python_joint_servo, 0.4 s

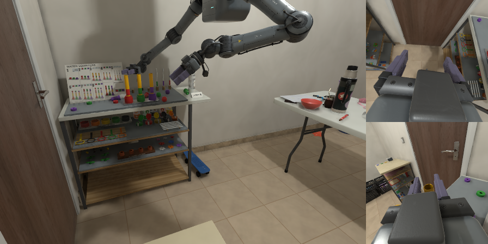R joints 31 34 -46 40 -28 60 21, 595 -266 1062, 56 83 -1, 83 -56 0, 37. L joints -47 43 -2 135 10 -38 36, 357 320 1123, 78 0 -62, 0 -100 0, 94. Torso joints 691. Base. Camera 539 1242 1326, -21 -89 -41, -97 23 0
right.servo_j([0.538, 0.599, -0.809, 0.704, -0.494, 1.047, 0.372])
right.gripper.move(0.037)
left.servo_j([-0.818, 0.742, -0.042, 2.349, 0.179, -0.662, 0.622])
left.gripper.move(0.094)
torso.move(0.691)
base.move(0.000, 0.000, 0.000)

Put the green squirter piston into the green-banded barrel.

right.servo_j([0.508, 0.626, -0.764, 0.775, -0.507, 1.005, 0.378])
right.gripper.move(0.040)
left.servo_j([-0.818, 0.741, -0.043, 2.349, 0.180, -0.662, 0.621])
